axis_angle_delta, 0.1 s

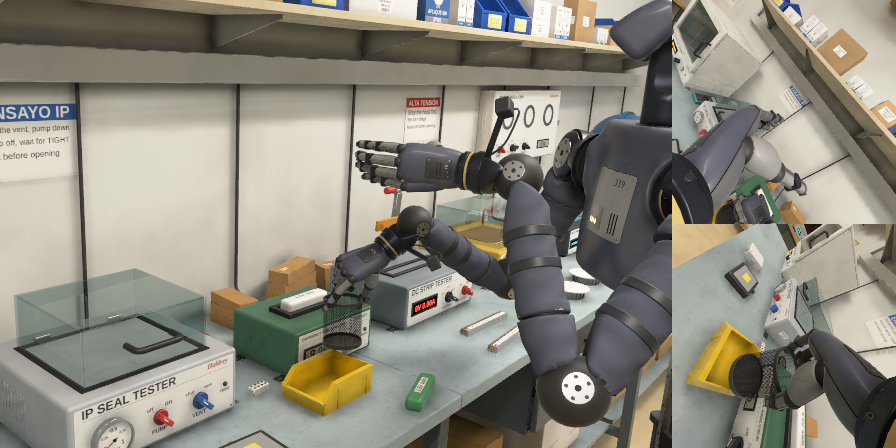R 547 -212 1081, 33 -24 -91, 80 59 13, 52, tips 15 1 125, 15 92 126, 6 45 63, -10 42 56, -22 42 51. L 496 -20 1429, 34 -94 1, -94 -34 -1, 96, tips 15 12 123, 21 -106 124, 4 -106 125, -13 -107 122, -28 -104 102. Camera 678 1099 1568, -8 -97 -23, -100 7 5

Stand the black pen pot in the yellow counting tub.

right position: 2.3 3.2 -0.7; rotation: 0.11 -0.02 0.99 6.5; gripper: 3.7; thumb: 0.0 1.4 0.0; index: 0.0 -1.3 0.1; middle: 0.0 0.0 0.0; ring: 0.0 0.0 0.0; little: 0.1 -0.1 0.1
left position: -0.1 0.0 0.0; rotation: -0.41 -0.41 -0.81 0.1
